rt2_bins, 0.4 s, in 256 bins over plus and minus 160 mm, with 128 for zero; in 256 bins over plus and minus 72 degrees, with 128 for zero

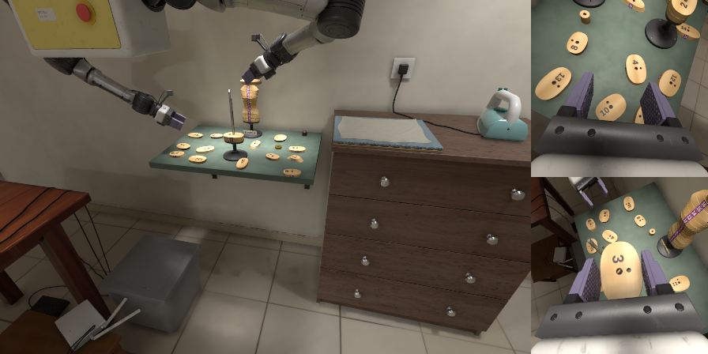R 385 -280 1151, 20 78 -59, 97 -24 0, 56. L 388 72 945, 29 -78 -56, -94 -35 0, 67. Base. Camera -641 -605 1340, 83 23 -51, 25 -97 -3

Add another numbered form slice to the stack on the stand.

0 106 178 127 128 128 148 117 128 128 128 128 128 128 74 128 128 128
